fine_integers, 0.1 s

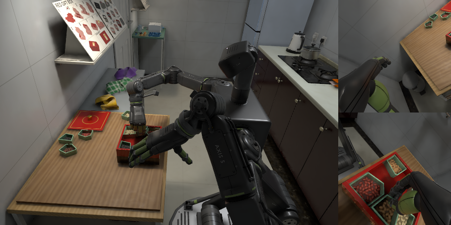R 427 -115 100, 3 -8 -100, -28 96 -8, 0, tips 16 40 124, 23 53 125, 6 54 125, -10 43 56, -22 42 51. L 302 330 343, -1 1 -100, -100 0 1, 96, tips 15 30 113, 21 -123 113, 4 -124 114, -12 -124 110, -29 -119 91. Base. Camera 282 786 798, 1 -84 -54, -100 -4 4
42718,-11533,9986,-4388,30863,-1290,0,1567,4019,12390,2344,5349,12544,615,5373,12452,-1010,4303,5588,-2211,4215,5084,30193,32956,34256,22201,-22209,-206,9600,1514,3007,11289,2115,-12313,11279,398,-12351,11387,-1229,-12380,11045,-2872,-11878,9064,0,0,0

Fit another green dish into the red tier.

42776,-11609,9067,-4380,30854,-1282,0,1672,5352,11896,2260,4722,12237,561,4834,12196,-1040,4243,5614,-2160,4173,5114,30190,32965,34255,22205,-22212,-210,9600,1515,3029,11276,2146,-12304,11302,395,-12343,11454,-1280,-12435,11079,-2895,-12029,8980,1,-13,2
